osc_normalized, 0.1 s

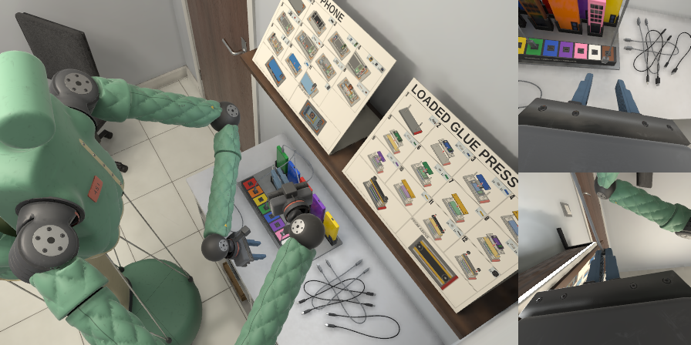R 657 -44 589, -25 95 -18, -97 -25 0, 6. L 593 -84 159, 68 19 -71, 26 -97 0, 42. Base. Camera 578 -699 1625, 3 54 -84, 100 -9 -3

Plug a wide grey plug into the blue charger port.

[0.000, 0.000, 0.000, 0.000, 0.000, 0.000, 1.00, 0.000, 0.000, 0.000, 0.000, 0.000, 0.000, 0.24, 0.000, 0.000, 0.000]
